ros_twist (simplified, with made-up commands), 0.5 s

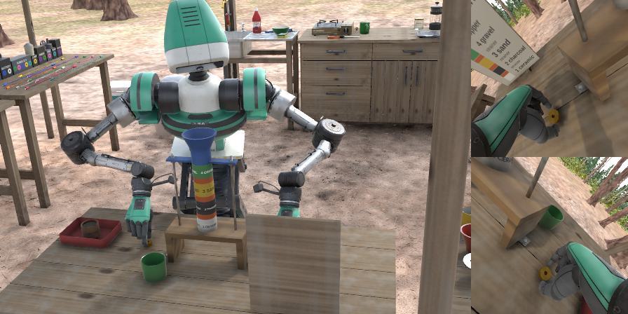R 503 -146 25, 0 0 -100, 100 -1 0, 22, tips 15 21 124, 15 73 125, 6 43 75, -10 40 67, -21 39 60. L 591 288 24, 0 1 -100, -98 18 0, 22, tips 15 -22 124, 15 -73 125, 6 -43 74, -10 -40 66, -22 -39 60. Base. Camera 2027 298 921, -92 -9 -37, -7 100 -6

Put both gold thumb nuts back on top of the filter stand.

right_twist: {linear: {x: 0.000, y: -0.001, z: -0.014}, angular: {x: 0.00, y: 0.00, z: 0.00}}
right_gripper: {position: 0.011}
right_thumb: {thumb_x: 0.000, thumb_y: 0.011, thumb_z: 0.000}
right_index: {index_x: 0.000, index_y: -0.010, index_z: 0.000}
right_middle: {middle_x: 0.000, middle_y: 0.000, middle_z: 0.000}
right_ring: {ring_x: 0.000, ring_y: 0.000, ring_z: 0.000}
right_little: {little_x: 0.000, little_y: 0.000, little_z: 0.000}
left_twist: {linear: {x: -0.001, y: 0.000, z: -0.015}, angular: {x: 0.00, y: 0.00, z: 0.00}}
left_gripper: {position: 0.014}
left_thumb: {thumb_x: 0.000, thumb_y: -0.009, thumb_z: 0.000}
left_index: {index_x: 0.000, index_y: 0.006, index_z: 0.000}
left_middle: {middle_x: 0.000, middle_y: 0.000, middle_z: 0.000}
left_ring: {ring_x: 0.000, ring_y: 0.000, ring_z: 0.000}
left_little: {little_x: 0.000, little_y: 0.000, little_z: 0.000}
cmd_vel: {linear: {x: 0.000, y: 0.000}, angular: {z: 0.000}}
